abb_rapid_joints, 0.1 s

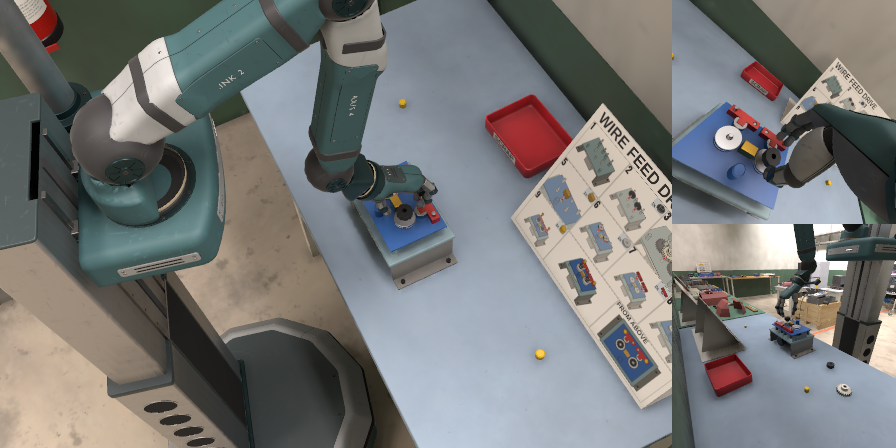R joints -8 59 136 -53 0, 424 64 1004, 1 1 -100, 99 13 1, 45, tips 15 17 124, 24 76 126, 7 77 126. Torso joints 937. Base. Camera 315 -617 2138, -1 51 -86, 98 -18 -12
MoveAbsJ [-7.6,59.2,136.1,-53.0,0.4], vmax, fine, tool0;
g_MoveTo 44.7;
Set_thumb [15.1,17.0,124.3];
Set_index [23.9,76.5,125.8];
Set_middle [6.6,76.8,125.6];
Set_torso [937.1];
Set_base [0.0,0.0,0.0];

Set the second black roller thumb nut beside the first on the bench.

MoveAbsJ [-7.4,60.1,135.4,-53.2,0.0], vmax, fine, tool0;
g_MoveTo 44.6;
Set_thumb [14.5,16.9,124.5];
Set_index [23.7,77.0,125.7];
Set_middle [6.7,76.9,125.7];
